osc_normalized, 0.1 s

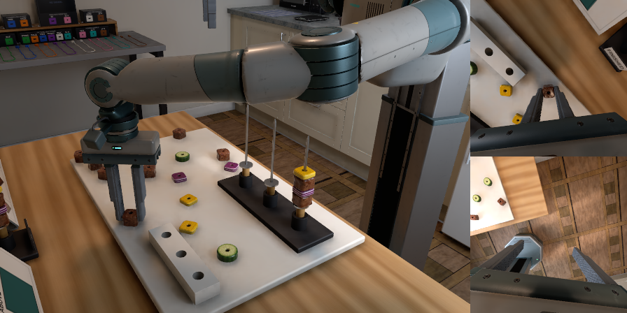R 450 -370 293, 0 0 -100, -14 -99 0, 128. L 770 258 39, -1 0 -100, 94 -33 -1, 30. Base. Camera 775 934 496, -27 -85 -46, -95 30 1

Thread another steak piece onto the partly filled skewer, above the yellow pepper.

[0.000, 0.000, 0.000, 0.000, 0.000, 0.000, -1.00, -0.040, 0.015, 0.071, 0.000, -0.003, 0.013, 0.57, 0.000, 0.000, 0.000]
